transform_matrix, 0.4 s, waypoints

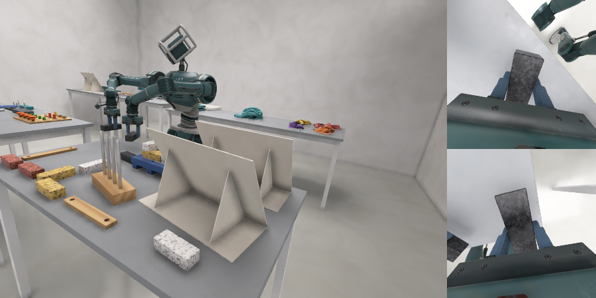R 347 -307 95, 1 0 -100, -3 -100 0, 45. L 350 -103 73, 0 -1 -100, -51 86 -1, 45. Base. Camera 1220 1024 432, -84 -46 -29, -50 86 8
right matrix: 1.000 -0.025 0.009 0.347 -0.025 -1.000 0.001 -0.307 0.009 -0.001 -1.000 0.095; gripper: 0.045
left matrix: -0.860 -0.511 0.005 0.350 -0.511 0.860 -0.006 -0.103 -0.001 -0.008 -1.000 0.073; gripper: 0.045
base: 0.000 0.000 0.000

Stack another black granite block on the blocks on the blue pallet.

right matrix: 1.000 -0.025 0.013 0.346 -0.025 -1.000 0.002 -0.307 0.013 -0.002 -1.000 0.097; gripper: 0.035
left matrix: -0.541 -0.841 0.015 0.361 -0.841 0.541 0.000 0.037 -0.008 -0.012 -1.000 0.138; gripper: 0.035
